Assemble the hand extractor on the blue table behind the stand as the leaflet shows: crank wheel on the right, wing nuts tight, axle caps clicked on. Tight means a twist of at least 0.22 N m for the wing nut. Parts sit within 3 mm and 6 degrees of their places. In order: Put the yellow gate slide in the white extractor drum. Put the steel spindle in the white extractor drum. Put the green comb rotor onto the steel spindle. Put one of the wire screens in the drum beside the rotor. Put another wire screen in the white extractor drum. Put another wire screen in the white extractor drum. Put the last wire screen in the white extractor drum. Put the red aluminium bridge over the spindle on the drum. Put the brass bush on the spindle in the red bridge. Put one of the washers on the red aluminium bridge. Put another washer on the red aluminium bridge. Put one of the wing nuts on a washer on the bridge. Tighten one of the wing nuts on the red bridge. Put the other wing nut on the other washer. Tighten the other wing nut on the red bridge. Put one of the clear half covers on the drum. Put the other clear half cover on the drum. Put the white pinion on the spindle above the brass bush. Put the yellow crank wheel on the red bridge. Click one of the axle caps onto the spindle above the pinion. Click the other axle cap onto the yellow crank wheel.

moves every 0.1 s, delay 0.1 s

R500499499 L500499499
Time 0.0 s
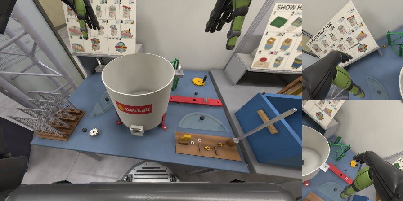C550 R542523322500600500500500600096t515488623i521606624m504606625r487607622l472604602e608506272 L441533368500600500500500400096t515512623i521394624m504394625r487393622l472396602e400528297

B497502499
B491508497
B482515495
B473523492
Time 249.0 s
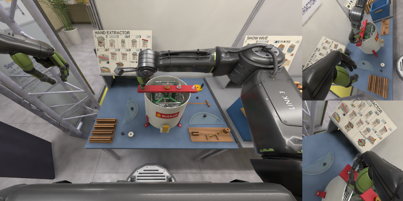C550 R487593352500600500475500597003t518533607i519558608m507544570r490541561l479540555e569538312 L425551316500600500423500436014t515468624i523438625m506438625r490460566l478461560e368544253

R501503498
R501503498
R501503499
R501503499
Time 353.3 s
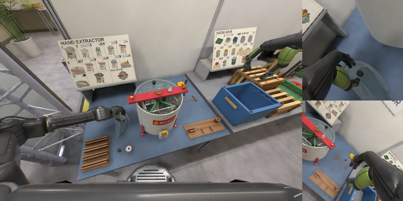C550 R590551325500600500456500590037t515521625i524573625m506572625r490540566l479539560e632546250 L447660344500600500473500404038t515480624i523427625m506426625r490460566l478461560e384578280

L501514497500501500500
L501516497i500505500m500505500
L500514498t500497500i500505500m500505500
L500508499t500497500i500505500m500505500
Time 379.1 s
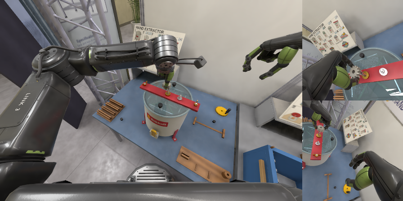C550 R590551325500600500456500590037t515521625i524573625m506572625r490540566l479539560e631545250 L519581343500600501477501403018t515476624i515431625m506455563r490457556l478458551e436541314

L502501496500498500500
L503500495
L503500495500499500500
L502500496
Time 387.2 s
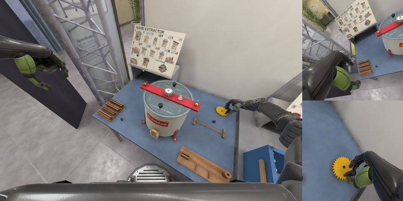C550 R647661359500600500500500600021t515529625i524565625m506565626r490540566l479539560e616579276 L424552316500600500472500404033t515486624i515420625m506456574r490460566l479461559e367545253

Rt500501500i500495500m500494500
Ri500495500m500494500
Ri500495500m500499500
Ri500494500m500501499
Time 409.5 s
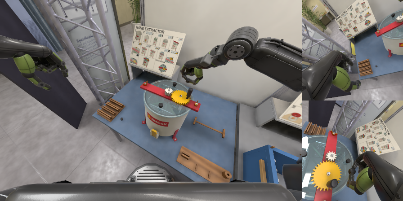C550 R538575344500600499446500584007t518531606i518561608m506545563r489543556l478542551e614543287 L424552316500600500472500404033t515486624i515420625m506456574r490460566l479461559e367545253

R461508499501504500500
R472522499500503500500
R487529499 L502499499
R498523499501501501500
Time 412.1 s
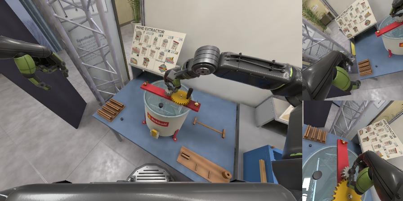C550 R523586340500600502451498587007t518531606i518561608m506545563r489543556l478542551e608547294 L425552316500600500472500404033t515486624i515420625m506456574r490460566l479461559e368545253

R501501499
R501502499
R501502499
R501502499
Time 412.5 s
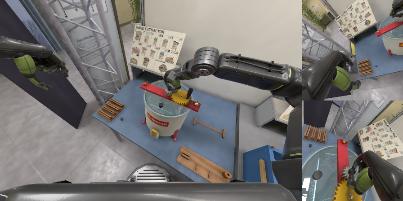C550 R523587340500600502451498587007t518531606i518561608m506545563r489543556l478542551e608547294 L425552316500600500472500404033t515486624i515420625m506456574r490460566l479461559e368545253

hold
R501501499
R501501499
hold
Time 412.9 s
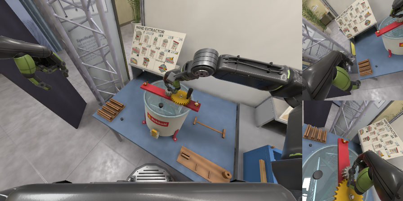C550 R523588340500600502451498587007t518531606i518561608m506545563r489543556l478542551e608548294 L425552316500600500472500404033t515486624i515420625m506456574r490460566l479461559e368545253

hold
hold
Rt500509495i502487493m500500501r500500501l500499501
Rt501516491i503481488
Rt502519489i505479486
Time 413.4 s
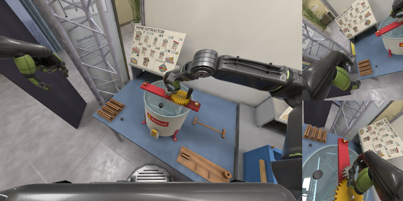C550 R523588340500600502451498587007t518532606i518561608m506545563r489542556l478542551e608548294 L425552316500600500472500404033t515486624i515420625m506456574r490460566l479461559e368545253

Rt502520489i505478486l501500500
Rm500500499r500501499
R501500499
hold
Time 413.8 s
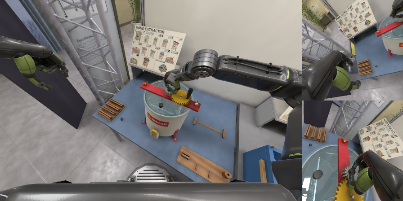C550 R523588340500600502451498587007t519531606i518561609m506545563r490543556l478541551e608548294 L425552316500600500472500404033t515486624i515420625m506456574r490460566l479461559e368545253

R501501498
R501502498
R501503499
R501504499
R501505499
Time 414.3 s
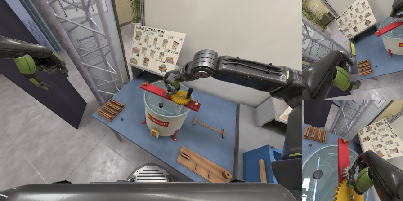C550 R523589341500600503451498587006t519532606i518561609m506545563r490543556l478541551e608548294 L425552316500600500472500404033t515486624i515420625m506456574r490460566l479461559e368545253

R501506499
R501507499
R502507498
R502508498
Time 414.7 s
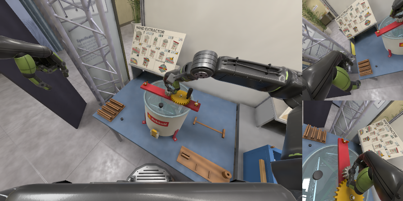C550 R523589341500600503451497587006t519532606i518561608m506545563r490543556l478541551e608549294 L425552316500600500472500404033t515486624i515420625m506456574r490460566l479461559e368545254

R502509498
R501499500500500500500
R502499499
R501500499
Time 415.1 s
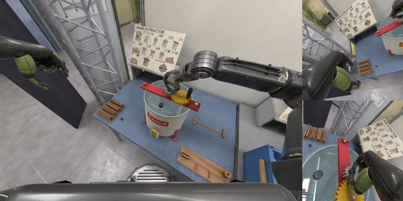C550 R523589341500600503451497587006t519532606i518561609m506545563r490543556l478541551e608549294 L425552316500600500472500404033t515486624i515420625m506456574r490460566l479461559e368545254

hold
hold
R501500499
R501500499499500500500
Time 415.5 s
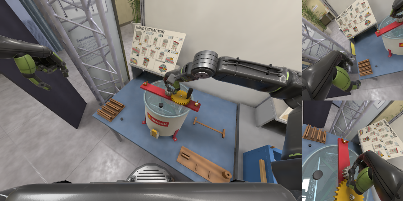C550 R523589340499600503451497587006t519532606i518561609m506545563r490543556l478541551e608549294 L425552316500600500472500404033t515486624i515420625m506456574r490460566l479461559e368545253

Lt500502501i500497501
Rt500520488i505478484l500501500 Lt500509501i500489501
Lt500518501i500481500
Lt500522499i500479498
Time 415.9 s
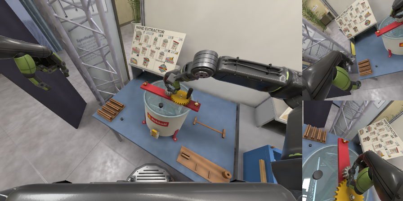C550 R523589340499600503451497587006t519532606i518561609m506545563r490543556l478542551e608549294 L425552316500600500472500404043t515492625i515412627m506456574r490460566l479461559e368545253

Lt501516497
Li501494498
hold
hold
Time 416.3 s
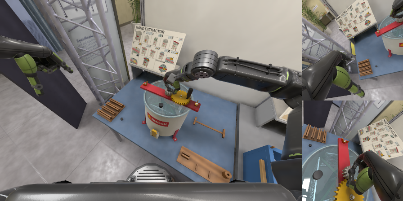C550 R523589341499600503451497587006t519532606i518561609m506545563r490543556l478542551e608549294 L425552316500600500472500404070t516511623i515397625m506456574r490460566l479461559e368545253

Lt499501500
hold
hold
hold
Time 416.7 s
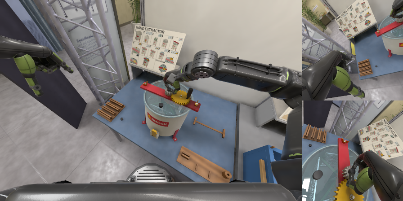C550 R523589340499600503451497587006t519532606i518561609m506545563r490543556l478542551e608549294 L425552316500600500472500404071t515513623i515397625m506456574r490460566l479461559e368545253

Rt500519489i505479485 L501502500t501499500i500501500
Rt499510495i502489494 L503515504500503500500t500488502i499512501
Rt500499500i500499500 L506530508500505500500t500485501i499512500
Rt500497500i500502500 L507541511500507500500t500486498
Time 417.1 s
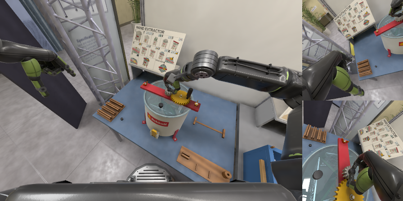C550 R523589341499600503451497587006t518532607i518561609m506545563r490543556l478542551e608549294 L425557317500600500470500405059t515505624i515406626m506456574r490460566l479461559e367546253

Rt500495501i500504500 L507546513500508500500t500489492i500509488
Rt499493501i499507499m500499503r500498502l500499502 L508549513501508500500t500488484i501512482
R501498499t499495500m500499507r500499503l500499503 L508550514501509500500t501490486i502510485
R501492498t499500499i499503499m500498507r500498507l501498505 L508549514501509500500t501489490i502509493
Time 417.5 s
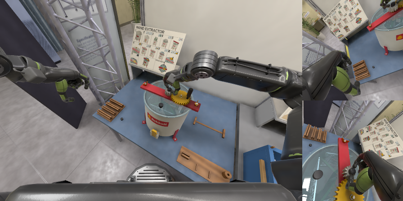C550 R523589340500600502451498587017t518524607i517568608m506544566r490542558l478541553e608549294 L429581324500600499457499410031t516486610i516423609m506456574r490460566l479461559e367551250

R501485499m500500506l501499503 L508549514501508500500t500498498i500500501
R501477499i500499500m500500504r500500504l501498503 L508549514500508500500t500493497i500505498m500500498r500500498l500500499
R502473497m500501503r500500502l501499503 L508549514500508500500t500499499i500502499m499500500r499500500l500501500
R511476490m500500502r500500502 L508550514501508499500t500496498i501506497m500500499r500500499l500500499e503510514
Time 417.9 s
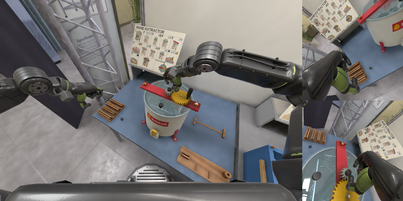C550 R523580340500600503451498587015t517526606i517568608m506543573r490541564l479539557e608545294 L432603330499600499445499416021t516479606i517428607m506456573r490460565l479461559e368555255

R521482480l500500502 L508550514501509499500t501498500i500502500m500500501r500500501l500500501e505511517
R529484472499500500500r500499501 L508548514501509500500t500499500i500502500l501500500e507514520
R534482469 L508548514501508501500t501496499i501505499m500500498r500499498l500499498e509517522
R535481468 L508549514501508500500t500499500i500501500m500500501r500499500l501500500e511518523
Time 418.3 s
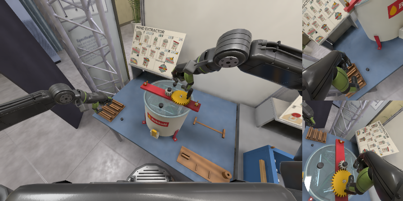C550 R534573329500600502451498587014t517526606i517568608m506543574r490540566l478539559e618543282 L435626337500600499435499424017t517476606i517432607m506456573r490460565l479461559e371561263

R534481467 L508550514501508500500t500500501i499498501m500500501r500500501l500500501
R534481467499500500500 L507549514501508500500
R534481467 L507549514500508500500i500498501
R534481467 L507549513500508500500
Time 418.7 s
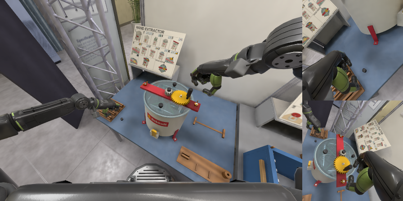C550 R549565315499600502451498587014t517526606i517568608m506543574r490540566l478539559e628543264 L438648343500600499426499433018t517476607i517430608m506456574r490460566l479461560e377571273

R535481467 L507548512501508500500
R535481467498500500500 L504541508501506500500
R534481467 L501532503501504500500
R534482467 L500517500
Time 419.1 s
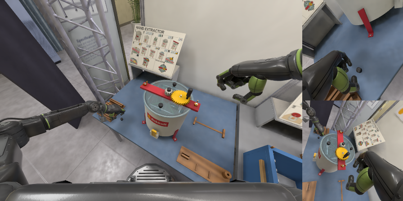C550 R564557301499600501451499587014t517526606i517568608m506543574r490540566l478539559e633547244 L440667347500600499420499441018t517476607i517430608m506456574r490460566l479461560e385582279

R532484469
R523487477
R514491487498499500500 L499499500
R506495495
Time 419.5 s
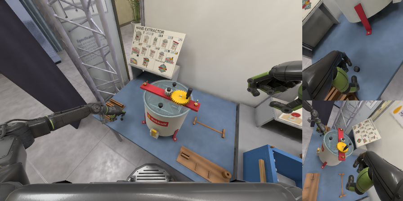C550 R574552291499600501451499587014t517526606i517568608m506543574r490540566l478539559e633550233 L440668347499600500419500441018t517476607i517430608m506456574r490460566l479461560e385583280

hold
hold
hold
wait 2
R499499499
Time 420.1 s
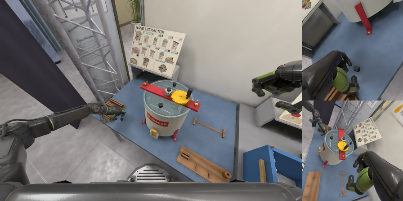C550 R575552291499600500450500587014t517526606i517568608m506543574r490540566l478539559e633550233 L440668347499600500419500441018t517476607i517430608m506456574r490460566l479461560e385583279

hold
R499499498
R499499498
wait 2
L506505501
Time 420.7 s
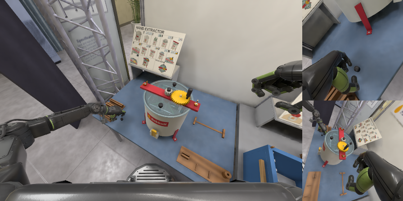C550 R575552291499600500450500587014t517526606i517568608m506543574r490540566l478539559e633550233 L440668347499600500419500441018t517476607i517430608m506456574r490460566l479461560e385583279

L511511503500500499500e510506509
L508516502
L502516501
L500511499
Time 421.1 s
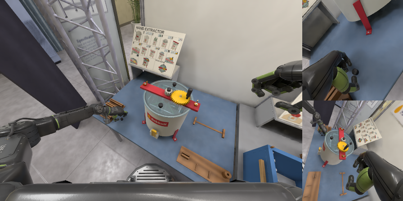C550 R575552291499600500450500587014t517526606i517568608m506543574r490540566l478539559e633550233 L443673348500600500420500441018t517476607i517430608m506456574r490460566l479461560e389585282

hold
hold
hold
hold
hold
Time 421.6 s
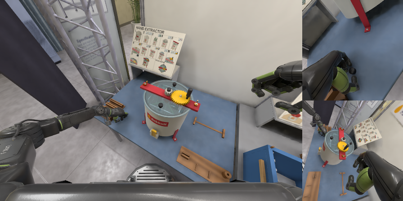C550 R575552291499600500450500587014t517526606i517568608m506543574r490540566l478539559e633550233 L443676348500600500419500441018t517476607i517430608m506456574r490460566l479461560e390587282

Lt501495500i500505500
hold
Li501505500
Li500505500
Lt500499500i500505500
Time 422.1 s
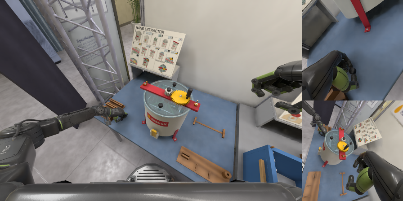C550 R575552291499600500450500587014t517526606i517568608m506543574r490540566l478539559e633550233 L443676348500600500419500441011t517471607i518435608m506456574r490460566l479461560e390587282

Lt500498500i501505500
Lt500497500i501505500
Lt500500499i500502499
Lt500498498i500503497m500500498r500500498l500500498
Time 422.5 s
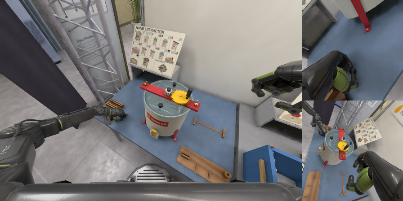C550 R575552291499600500450500587014t517526606i517568608m506543574r490540566l478539559e633550233 L443676348500600500420500441008t517471607i518439609m506456574r490460566l479461560e390587282

Lt501495497i501505496m500500497r500500497l501500497
Li501504498m500500497r500500497
Li501506498m500500497r500500497l501499497
Lm500500497r500500497
